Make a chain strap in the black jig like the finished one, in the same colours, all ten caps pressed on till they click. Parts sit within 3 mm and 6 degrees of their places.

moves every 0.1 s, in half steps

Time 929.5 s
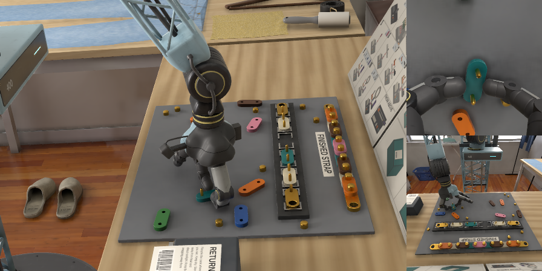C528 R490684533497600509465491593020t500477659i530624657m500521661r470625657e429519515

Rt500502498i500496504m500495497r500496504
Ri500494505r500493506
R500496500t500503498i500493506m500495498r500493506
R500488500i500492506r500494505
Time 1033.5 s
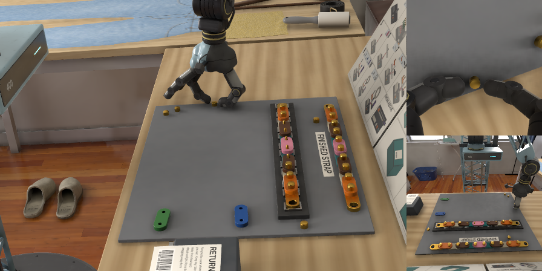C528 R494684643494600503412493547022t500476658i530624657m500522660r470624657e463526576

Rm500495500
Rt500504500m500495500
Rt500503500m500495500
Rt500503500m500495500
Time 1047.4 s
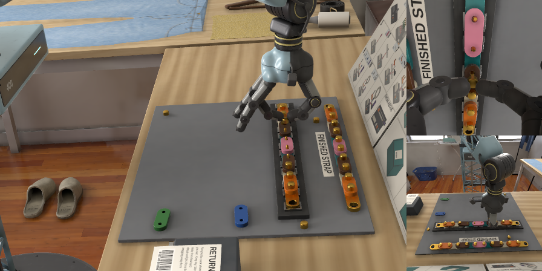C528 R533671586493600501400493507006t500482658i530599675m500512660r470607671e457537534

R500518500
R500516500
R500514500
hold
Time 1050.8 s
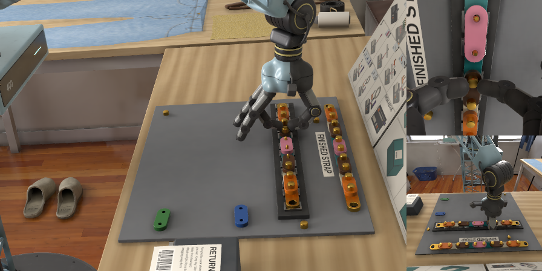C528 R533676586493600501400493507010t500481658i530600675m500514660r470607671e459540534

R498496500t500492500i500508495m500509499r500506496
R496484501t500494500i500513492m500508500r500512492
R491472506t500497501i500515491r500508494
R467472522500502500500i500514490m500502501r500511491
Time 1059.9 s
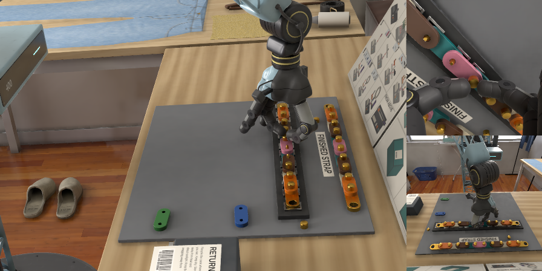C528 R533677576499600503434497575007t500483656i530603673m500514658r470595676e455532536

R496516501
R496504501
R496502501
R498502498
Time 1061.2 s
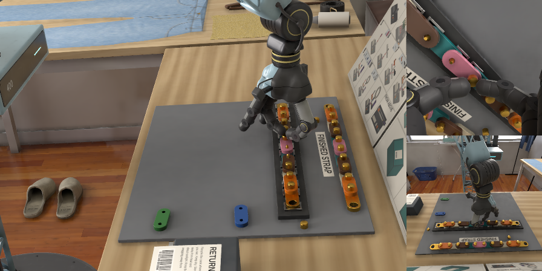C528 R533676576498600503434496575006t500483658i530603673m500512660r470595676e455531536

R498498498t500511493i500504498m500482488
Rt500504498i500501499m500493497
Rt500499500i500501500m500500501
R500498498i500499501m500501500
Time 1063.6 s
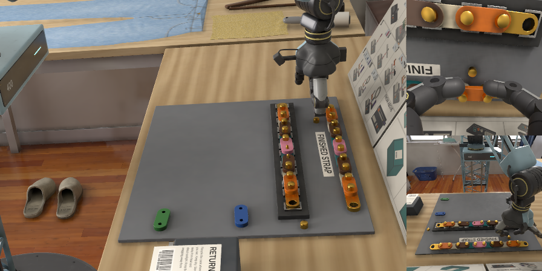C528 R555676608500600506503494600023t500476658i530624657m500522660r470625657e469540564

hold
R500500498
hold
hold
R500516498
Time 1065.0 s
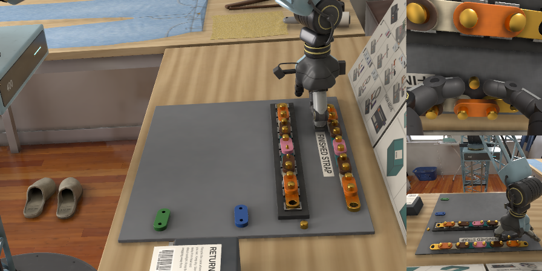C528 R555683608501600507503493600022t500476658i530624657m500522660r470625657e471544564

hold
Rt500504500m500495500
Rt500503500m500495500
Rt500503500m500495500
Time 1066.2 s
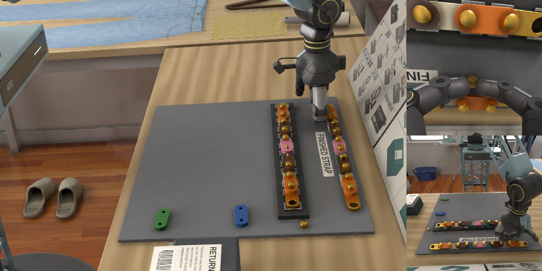C528 R555679607501600507505493600006t500482658i530614665m500512659r470614666e470542564

R488436476500526500500i500492505m500478486r500492505
R476442457500534502500i500492505r500492505
R470458442500536502500i500492505r500492505
R464476433500536502500i500492505r500492505
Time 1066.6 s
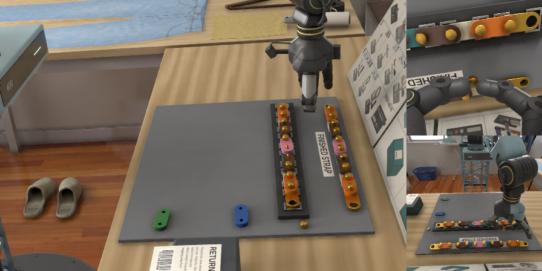C528 R550669598502600506528493596006t500483658i530605671m500512660r470605672e464531561

R462486429500538500500t500514491i500492505r500493504
R461494427500538500500
R461498426500536502500
R461500426500536502500
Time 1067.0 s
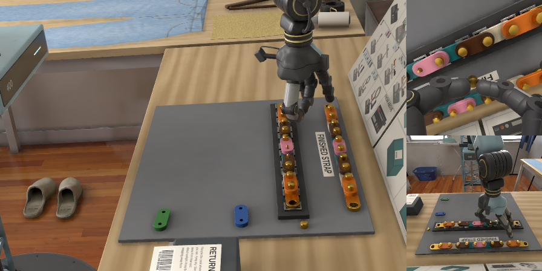C528 R542667583504600506552493585006t500483658i530598675m500512660r470599675e457522556

R459500428498536502500i500499500r500498501
R462500429498536500500
R464504433500534500500
R473508446500526500500i500498501
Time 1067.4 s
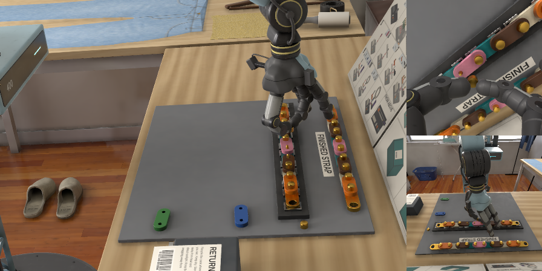C528 R534668568505600505572493569006t500483658i530597675m500512660r470598675e451517553

R482512467500514500500
R491510485
R497506492498502500500
R500500498
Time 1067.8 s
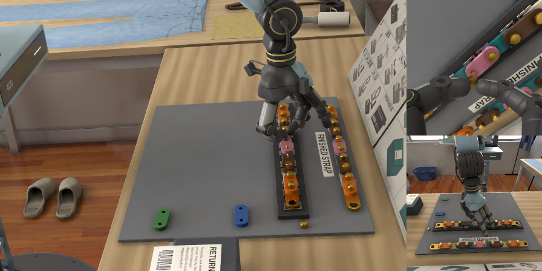C528 R533670565505600504575493566006t500483658i530596676m500512660r470598676e451517551

hold
hold
hold
R500506502
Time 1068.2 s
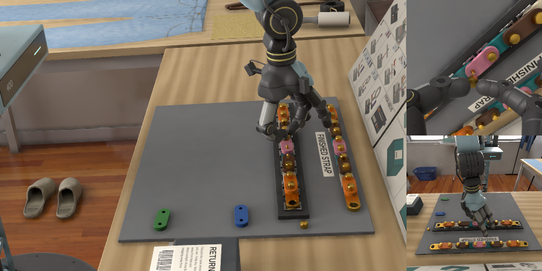C528 R533670565505600504575493566006t500483658i530596676m500512660r470598676e451516552

R501514504
R500520502
R500520502
R498516500
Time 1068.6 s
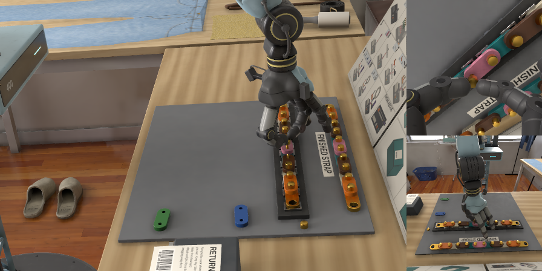C528 R533673566505600504575493566006t500483658i530596676m500512660r470598676e452519552

R498512500
R500508500
hold
R500500500
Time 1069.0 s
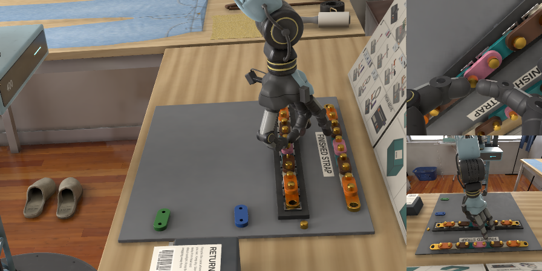C528 R533675566505600504575493566006t500483658i530595676m500512660r470598676e453520552

hold
hold
hold
R500506500
R500512500
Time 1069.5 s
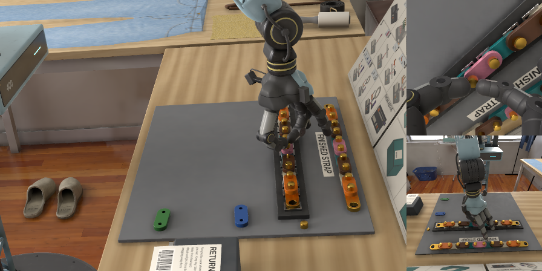C528 R533676566505600504575493566006t500483658i530595676m500512660r470598676e453520552

R500520500
R500524500
R500532500
R500534500
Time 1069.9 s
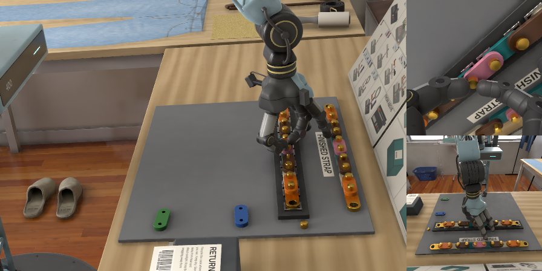C528 R533677566506600504575493566007t500482656i530595676m500513658r470598676e454521552

R500534500
R498530500e510520486
R498518500e504512487
R498506500502500502500e499502492
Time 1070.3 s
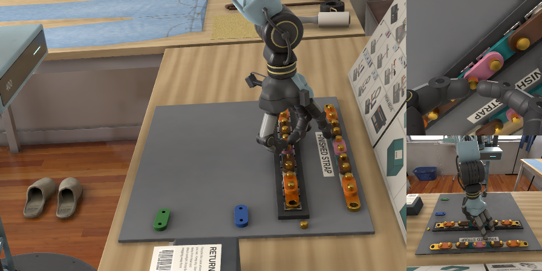C528 R533677566506600504575493566007t500482656i530595676m500513658r470598676e454521551

R498504500
R498504500
hold
hold
R500500500
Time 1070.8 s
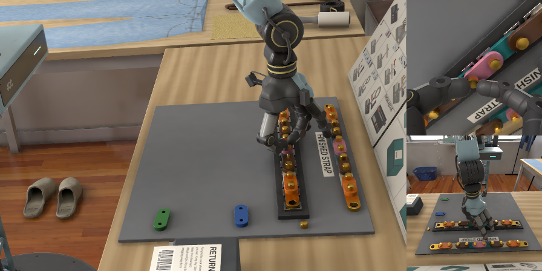C528 R533676566505600505575493566007t500483657i530595676m500513659r470598676e454521551

R500494500
R500494500
hold
hold
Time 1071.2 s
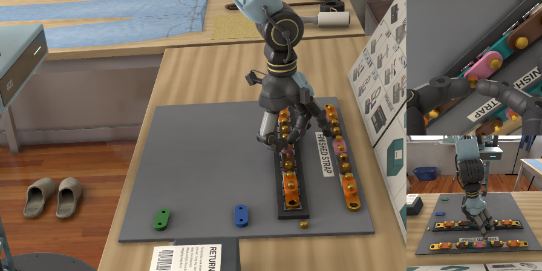C528 R533676566505600505575493566006t500483658i530595676m500512660r470598676e453520551

R500500500t500511493i500499500m500482489
R498502500t500504498i500499500m500494497
Rt500499500i500501500m500500501
Ri500501500m500501500
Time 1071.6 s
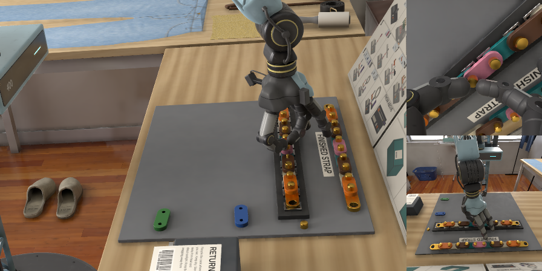C528 R533676566505600505575493566007t500482658i530596676m500512660r470598676e453520551

Rt500498500
Rm500502500
Rt500496500m500504500
R500498500t500494500i500513493m500508500r500512493
R501486496i500520487m500508500r500519488
R502472487500504500500i500520487r500520487
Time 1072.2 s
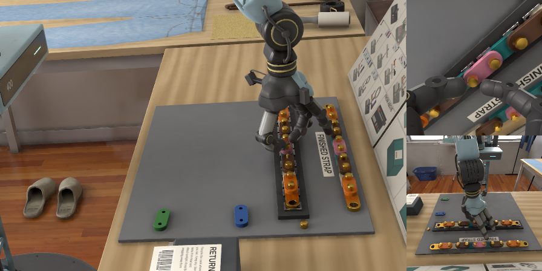C528 R533675566505600505575493566019t500477658i530605671m500519660r470606671e453520550

R500472462500516500500i500517488r500515489
R499482433500530500500i500511492r500510492
R500492417500536500500i500507494r500507494
R501496413500538500500i500503497
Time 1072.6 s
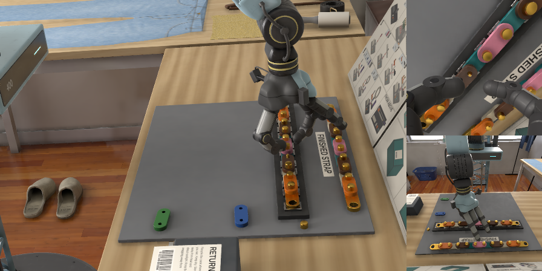C528 R533671554506600504585493552023t500475657i530623659m500522660r470622659e450517547

R502498415500538500500i500502498
R499500413498538500500i500503497
R500502415498538500500
R500500415500538500500i500505496
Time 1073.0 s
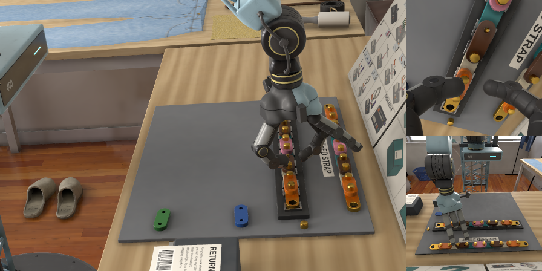C528 R533670536507600502596493526023t500475658i530621661m500522660r470624657e449518543

R500500415500538500500
R499500413498538500500
R502500415498538500500i500501499
R502504415500538500500
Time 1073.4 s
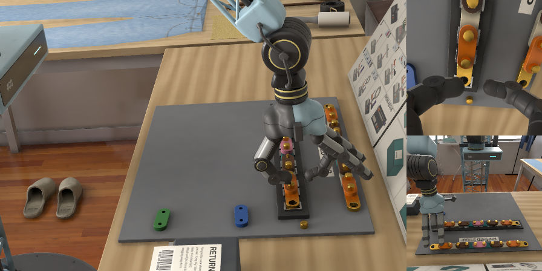C528 R533670518506600500600494499023t500475658i530625656m500522660r470624657e448521539

R500510415500536500500
R499514423498534500500
R501520445498526498500
R499526472498514498500
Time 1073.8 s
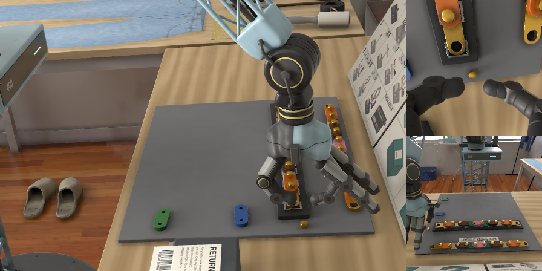C528 R533673503506600499597494475023t500475658i530625657m500522660r470624657e450526534

R500520488
R499510496500502500500
hold
hold
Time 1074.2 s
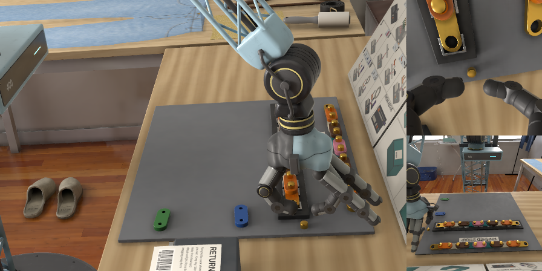C528 R533676501506600498596493473023t500475658i530625657m500522660r470624657e451528533

hold
R500514502
R498528502
R498538502
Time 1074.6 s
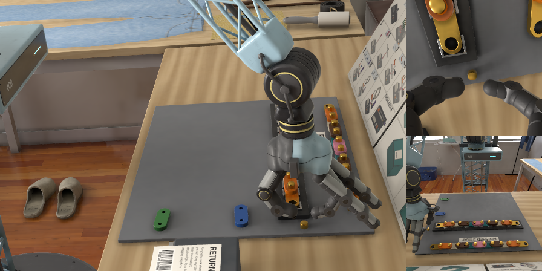C528 R533679501506600498596493473023t500475658i530625657m500522660r470624657e452529533

R500532502
R500520502
hold
hold
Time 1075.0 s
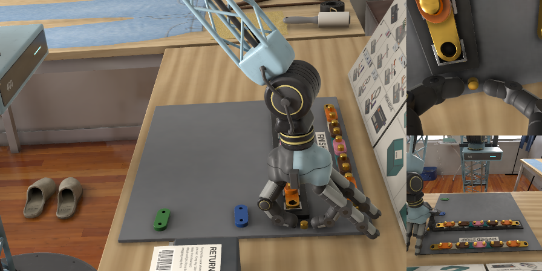C528 R533684501506600498596493473023t500475658i530625657m500522660r470624657e453532532

hold
Rt500502500m500498500
Rt500505500m500495500
hold
Rt500504500m500495500
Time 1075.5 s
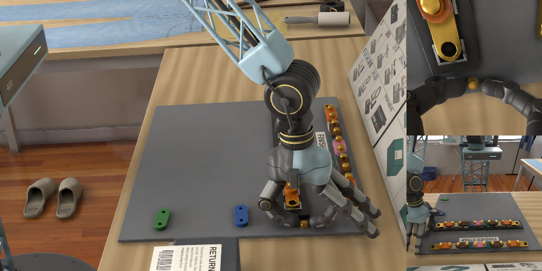C528 R533684502506600498596493473017t500478658i530625657m500519660r470624657e453532533

Rt500503500m500495500
Rt500503500m500495500
Rt500503500m500495500
Rt500501500m500498500
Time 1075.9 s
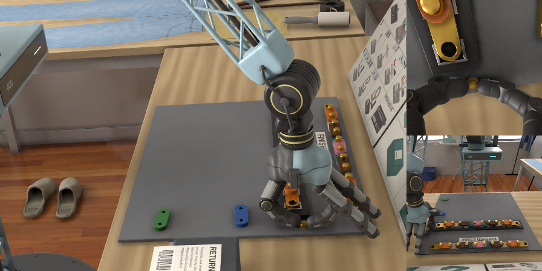C528 R533683501507600498596493473009t500481658i530625657m500514661r470624657e453532533

Rt500504497i500497502m500492495r500498502
Rt500509494i500494505m500484489r500493506
R500498500t500514491i500493506m500477484
R500482500t500513492i500492506m500479487r500492506
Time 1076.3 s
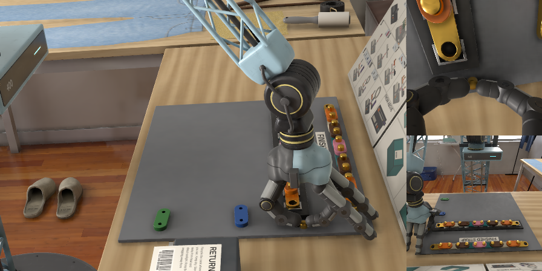C528 R533683501506600498596493473007t500482657i530619662m500512659r470618662e453532533

R498460502500502500500t500515492i500492506m500478487r500492506
R499438520500512500500i500492506r500492506
R499428543500522500500i500492505m500478486r500492505e483446541
R500440573498528500500i500492505m500477485r500492505e490446563
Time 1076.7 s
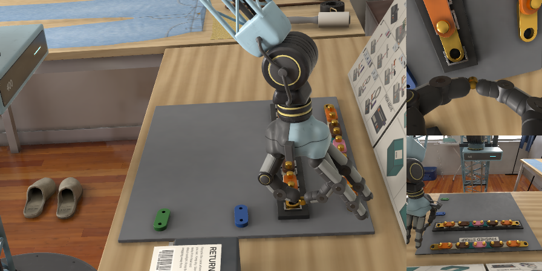C528 R533671507507600497593493463006t500483658i530609669m500512660r470609669e450524537

R496460596498530500500t500514491i500492505r500492505
R498482610500532502500i500492505r500492505
R499492614500532502500i500492505r500492504
R497500612500532502500
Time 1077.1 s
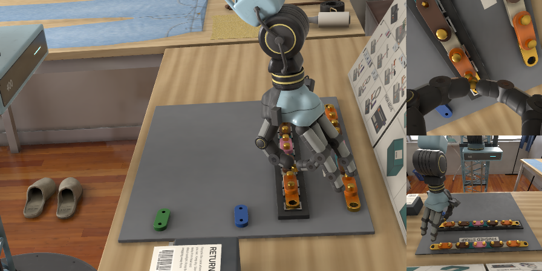C528 R532667530506600496582493443006t500482658i530600674m500512660r470599674e451516554

R497500614500530500500
R498502608500530500500i500499500r500497501
R498504598500526500500
R498508571500518502500
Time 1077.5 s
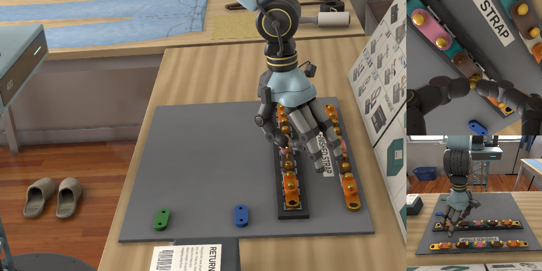C528 R532668551505600495568493427006t500482658i530598675m500512660r470596676e453513571

R500510545500510502500i500498501r500498501
R499510520
R500506510500502500500
hold
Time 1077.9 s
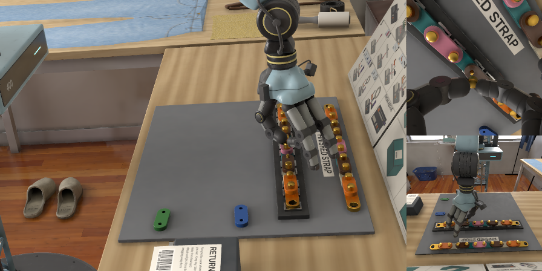C528 R532669556504600495566493425006t500482658i530596676m500512660r470594676e454514576

hold
hold
hold
R500506500502500502500
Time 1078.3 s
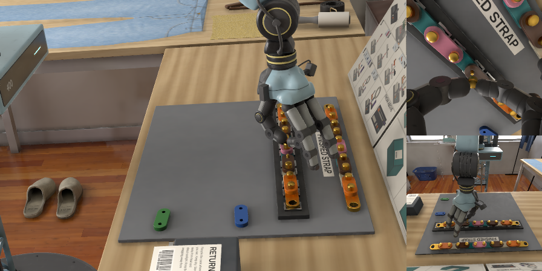C528 R532670556504600495566493425006t500482658i530596676m500512660r470594676e454514576

R502514500505500503500
R502520498505500503500
R500520500
R500516500
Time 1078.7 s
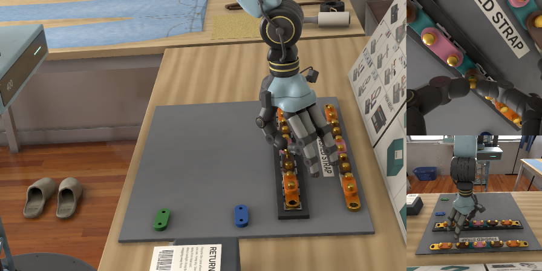C528 R532673556502600497566496425006t500482658i530596676m500512660r470594676e456517574

R500512500
R500508498
hold
hold
hold
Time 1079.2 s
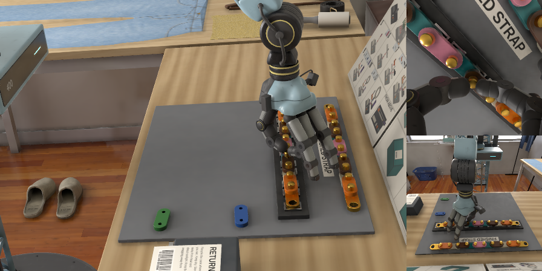C528 R532675555502600497566496425006t500482658i530596676m500512660r470594676e457518573

R500506500
R500512500
R500520500
R500526500
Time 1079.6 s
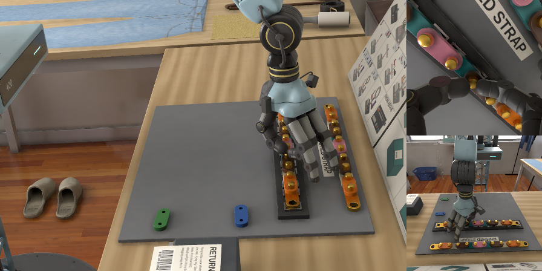C528 R532676555503600497566496425006t500482657i530596676m500512660r470594676e458519573

R500532500
R500534500
R498534500
R498530500
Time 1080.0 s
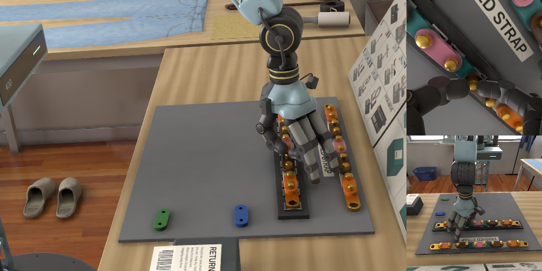C528 R532677555503600497566496425008t500482655i530596676m500513657r470594676e458519573

R498518500
R498506500
R498504500
hold
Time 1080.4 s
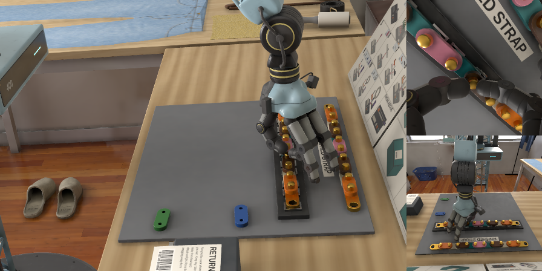C528 R532676555503600497566496425007t500483656i530596676m500513659r470594676e458519573

hold
R498500500
R498494500
R500494500
hold
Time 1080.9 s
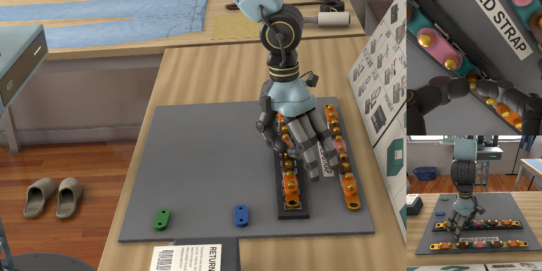C528 R532675555502600497566496425006t500482657i530596676m500512660r470594676e457518573

R500498500
hold
hold
hold
hold
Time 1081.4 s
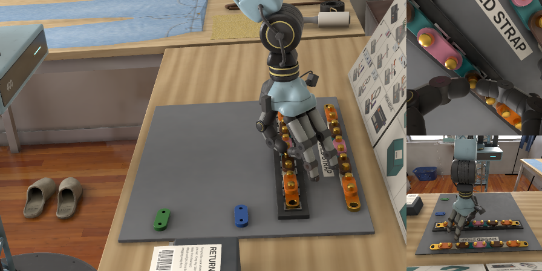C528 R532675556502600497566496425006t500482658i530596676m500512660r470594676e457518574

R500500500t500508496m500488493
R500502500t500500499m500499500
Rt500499500m500501500
R500502500
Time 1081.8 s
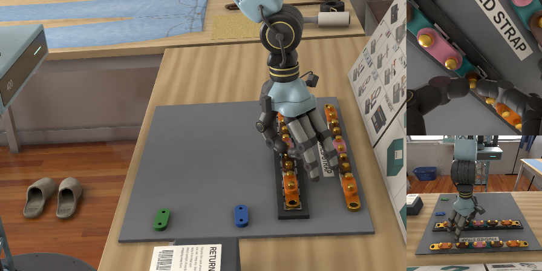C528 R532676555502600497566496425007t500482657i530596676m500512660r470594676e458518574

Rt500498500m500502500
Rm500502500
Rt500494500i500502499m500506500r500502499
R500498500t500492500i500515492m500510500r500515492
R500486500t500491501i500520488m500511500r500520489
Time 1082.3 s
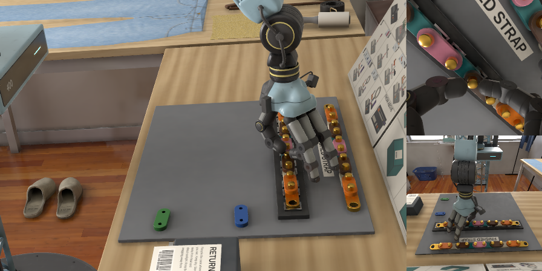C528 R532676556502600497566496425016t500477657i530599675m500517660r470597675e458518574

R500470500t500494500i500520487r500522486
R498446500t500497500i500515488r500516489
R494428499i500511491r500511491
R482416501r500507494
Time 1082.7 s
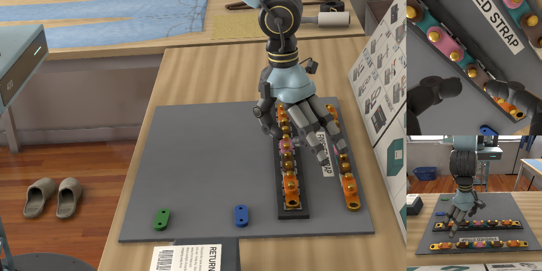C528 R531666556503600497566496425030t500472657i530620660m500525660r470620661e453512574

R466414502
R444422504r500503498
R426436505i500501499
R412452507
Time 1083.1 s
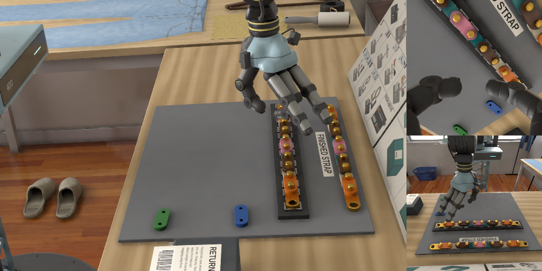C528 R521650556503600497566496425030t500472657i530624658m500525660r470625657e439499576

R408462508
R412468507
R420472506
R438478505
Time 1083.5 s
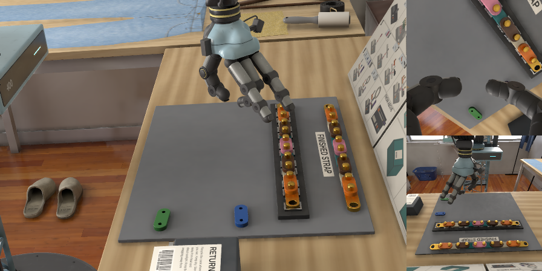C528 R503643557503600497566496425030t500472657i530624657m500525660r470625657e425488578

R458484503
R478492502
hold
hold
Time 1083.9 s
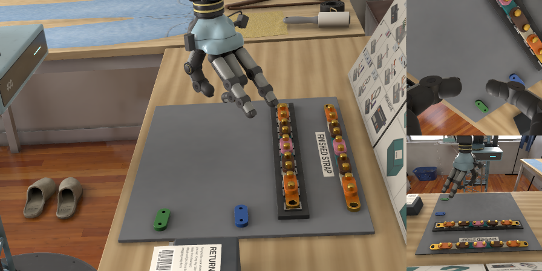C528 R497641558503600497566496425030t500472657i530624657m500525660r470625657e420485578

hold
hold
hold
hold
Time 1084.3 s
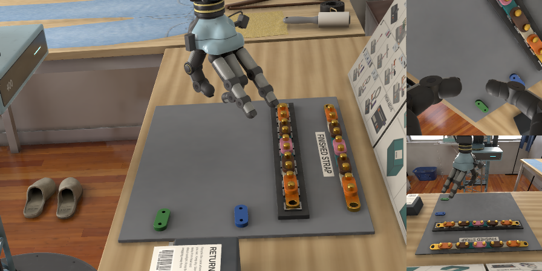C528 R497641558502600497566496425030t500472657i530624657m500525660r470625657e421486578

hold
hold
hold
hold
